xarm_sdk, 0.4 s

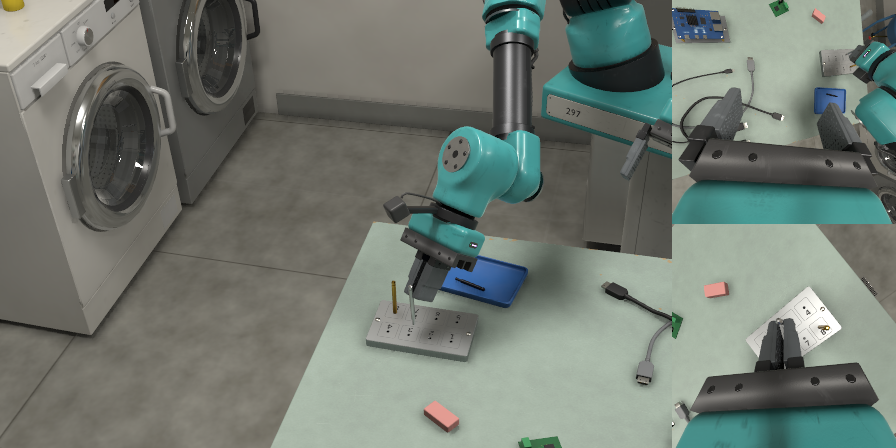R 896 4 80, 63 -4 -77, -13 -99 -5, 5. L 679 238 216, 69 -9 -72, 7 -98 19, 94. Camera 1686 602 947, -58 -55 -60, -64 76 -8
right.set_servo_cartesian([895.9, 4.5, 79.8, -176.3, -39.4, -9.7])
right.set_gripper_position(45)
left.set_servo_cartesian([678.8, 237.7, 216.3, 164.9, -41.7, 14.4])
left.set_gripper_position(850)

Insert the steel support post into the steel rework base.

right.set_servo_cartesian([898.3, 3.2, 73.9, -180.0, -40.5, -7.0])
right.set_gripper_position(3)
left.set_servo_cartesian([678.8, 237.7, 216.4, 164.9, -41.7, 14.4])
